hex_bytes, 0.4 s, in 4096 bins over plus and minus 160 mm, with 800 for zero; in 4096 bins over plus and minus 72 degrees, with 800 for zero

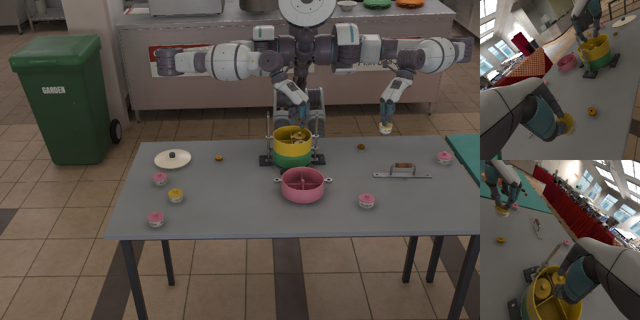R 188 833 1607, 3 100 -4, 62 -5 -78, 11, tips 21 36 153, 23 80 154, 9 54 88. L 546 866 1662, -3 100 -5, 59 5 81, 1, tips 21 -42 153, 25 -71 155, 9 -55 79. Camera 1001, -2 53 85, 100 4 0

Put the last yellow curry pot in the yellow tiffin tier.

3AB8C87C67FC7FC7F1E8E8008008008008008007F47FC83EB694FF6C37F8803839FFF800800800800800800800800800
